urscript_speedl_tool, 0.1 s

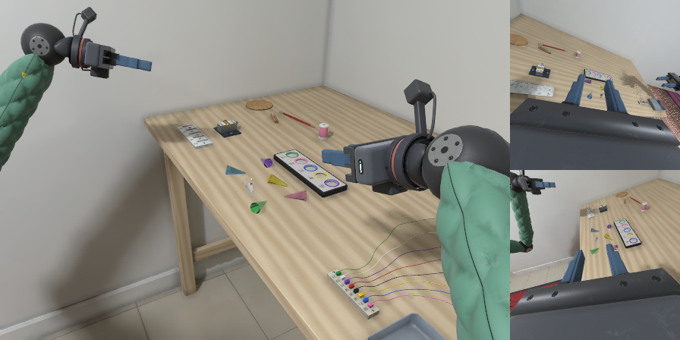R 134 270 533, -43 34 83, 89 5 45, 41. L -249 220 883, 95 26 19, 26 -24 -94, 37. Camera 482, 0 49 87, 100 0 0

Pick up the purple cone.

speedl(in_tool([0.026, 0.048, 0.230, -0.04, -0.40, 0.00]), a=5) # right
rq_move(161) # right
speedl(in_tool([0.027, 0.061, 0.113, -0.11, -0.27, -0.29]), a=5) # left
rq_move(170) # left
